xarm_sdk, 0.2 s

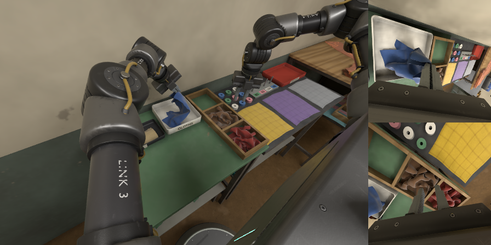R 467 -401 147, 0 0 -100, -71 -71 0, 26. L 653 -182 164, 5 -59 -81, -12 -81 58, 3. Base. Camera 161 175 615, 52 -43 -74, -60 -80 5
right.set_servo_cartesian([467.1, -401.3, 146.8, -179.8, -0.1, -44.9])
right.set_gripper_position(201)
left.set_servo_cartesian([653.3, -182.2, 163.9, 144.5, -6.1, -4.1])
left.set_gripper_position(21)
base.move(0.0, 0.0, 0.0)

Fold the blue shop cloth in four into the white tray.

right.set_servo_cartesian([467.0, -401.2, 146.9, -179.7, -0.1, -44.9])
left.set_servo_cartesian([653.4, -182.2, 164.0, 144.4, -6.1, -4.0])
left.set_gripper_position(41)
